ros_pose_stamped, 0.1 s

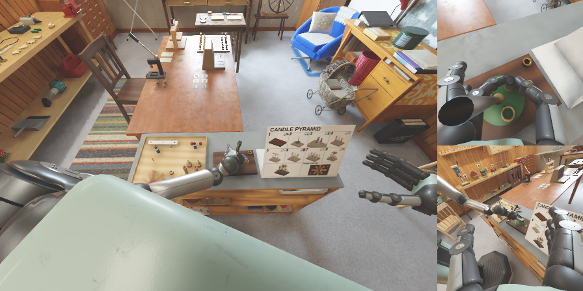R 426 -283 445, 25 93 -27, 94 -30 -14, 126, tips 0 -75 145, 23 74 147, 0 74 147, -23 74 147. L 581 86 75, 71 -6 -70, -8 -100 0, 8, tips 0 15 144, 23 -80 144, 0 -11 146, -23 -80 144. Base. Head 22 56. Camera 119 25 835, 52 21 -83, 38 -93 0
right_pose: {position: {x: 0.4261, y: -0.2829, z: 0.4451}, orientation: {x: -0.667, y: -0.437, z: -0.451, w: 0.402}}
right_gripper: {position: 0.1261}
right_thumb: {thumb_x: 0.0000, thumb_y: -0.0753, thumb_z: 0.1451}
right_index: {index_x: 0.0230, index_y: 0.0736, index_z: 0.1467}
right_middle: {middle_x: 0.0000, middle_y: 0.0736, middle_z: 0.1467}
right_ring: {ring_x: -0.0230, ring_y: 0.0736, ring_z: 0.1467}
left_pose: {position: {x: 0.5813, y: 0.0860, z: 0.0747}, orientation: {x: 0.921, y: -0.039, z: 0.388, w: 0.015}}
left_gripper: {position: 0.0085}
left_thumb: {thumb_x: 0.0000, thumb_y: 0.0147, thumb_z: 0.1444}
left_index: {index_x: 0.0230, index_y: -0.0798, index_z: 0.1444}
left_middle: {middle_x: 0.0000, middle_y: -0.0114, middle_z: 0.1463}
left_ring: {ring_x: -0.0230, ring_y: -0.0801, ring_z: 0.1441}
base: {forward: 0.0000, left: 0.0000, turn_left: 0.000}
head: {pan: 0.384, tilt: 0.975}

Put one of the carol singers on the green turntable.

right_pose: {position: {x: 0.4259, y: -0.2829, z: 0.4452}, orientation: {x: -0.667, y: -0.437, z: -0.451, w: 0.402}}
left_pose: {position: {x: 0.5813, y: 0.0857, z: 0.0734}, orientation: {x: 0.921, y: -0.039, z: 0.388, w: 0.015}}
left_gripper: {position: 0.0000}
left_thumb: {thumb_x: 0.0000, thumb_y: 0.0095, thumb_z: 0.1432}
left_index: {index_x: 0.0230, index_y: -0.0797, index_z: 0.1445}
left_middle: {middle_x: 0.0000, middle_y: -0.0045, middle_z: 0.1440}
left_ring: {ring_x: -0.0230, ring_y: -0.0799, ring_z: 0.1442}
head: {pan: 0.383, tilt: 0.972}
